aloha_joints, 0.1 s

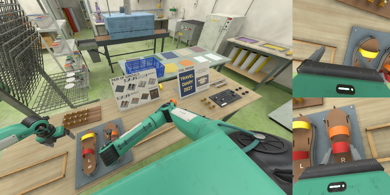R joints 53 8 -100 110 16 -98 102, 423 77 860, 57 1 -82, 3 -100 0, 54. L joints 81 60 -106 103 -101 68 -133, 538 359 900, 0 0 -100, 3 -100 0, 105. Torso joints 732. Base. Head -23 46. Camera 128 -29 1524, 64 -27 -72, -39 -92 0
[1.409, 1.051, -1.845, 1.799, -1.755, 1.185, -2.320, 0.95, 0.924, 0.143, -1.753, 1.921, 0.282, -1.703, 1.774, 0.49, 0.732, 0.000, 0.000, 0.000, -0.398, 0.799]

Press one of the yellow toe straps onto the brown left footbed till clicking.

[1.409, 1.049, -1.844, 1.793, -1.751, 1.186, -2.324, 0.95, 0.914, 0.144, -1.758, 1.899, 0.280, -1.680, 1.772, 0.41, 0.731, 0.000, 0.000, 0.000, -0.399, 0.799]
